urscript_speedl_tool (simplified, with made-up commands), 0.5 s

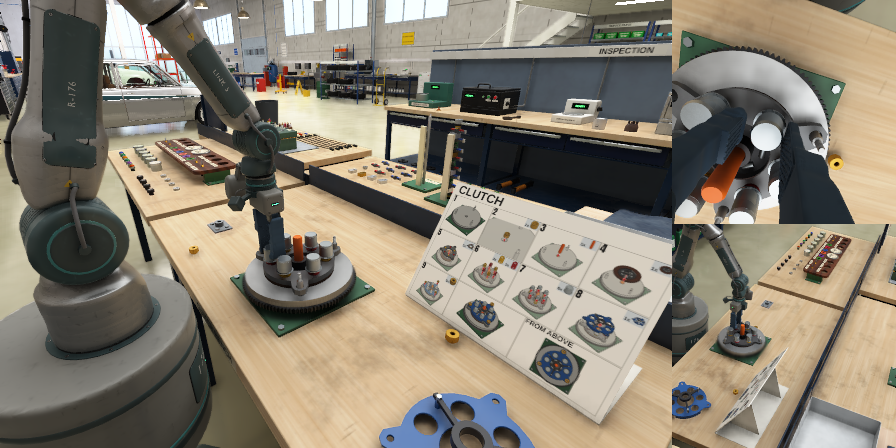R -164 389 717, 0 100 -1, -60 1 80, 40. Base. Camera 494, 0 42 91, 100 1 0

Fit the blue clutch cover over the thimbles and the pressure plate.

speedl(in_tool([-0.001, -0.131, -0.079, 0.00, 0.00, -0.04]), a=5)
rq_move(142)
set_base([0.000, 0.000, 0.000])
